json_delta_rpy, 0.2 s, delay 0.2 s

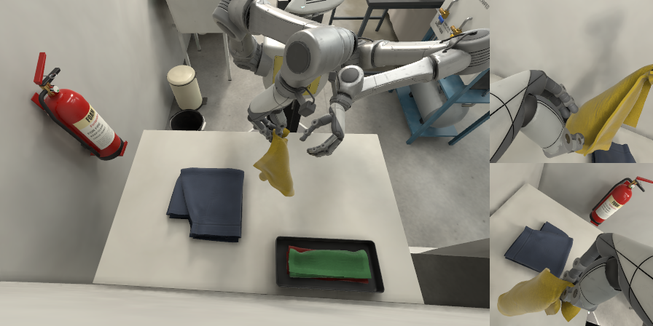R 632 -131 437, 3 26 -97, -14 -96 -26, 0, tips 16 37 135, 26 52 135, 6 55 136, -11 52 132. L 577 -12 317, 34 -79 -51, -92 -40 0, 34, tips 15 -26 134, 25 -76 135, 7 -77 135, -11 -77 131. Base. Camera 984 -165 919, -48 -6 -87, -5 100 -4

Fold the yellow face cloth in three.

{"left": {"position": {"x": -1.2, "y": -11.8, "z": -6.6}, "rotation": {"roll": -1.1, "pitch": -0.6, "yaw": 0.9}, "grip": 0.32, "thumb": {"thumb_x": -0.3, "thumb_y": 5.6, "thumb_z": 1.9}, "index": {"index_x": 0.0, "index_y": -2.5, "index_z": 0.5}, "middle": {"middle_x": 0.0, "middle_y": -1.1, "middle_z": 0.5}}}
